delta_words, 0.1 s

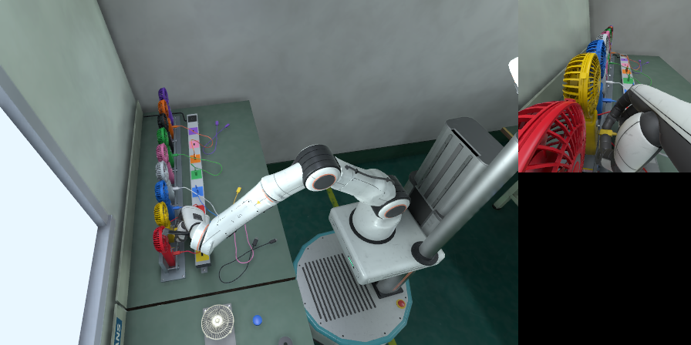R -329 1072 597, -54 84 2, 1 -2 100, 0, tips 22 53 154, 26 80 157, 9 64 89, -14 62 79, -32 60 72. Base. Camera 1137, -1 77 64, 100 1 0

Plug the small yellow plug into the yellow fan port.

R left 2 down 1 open 1t505520490i504480489m500500500r500500499l500500499 B500500500
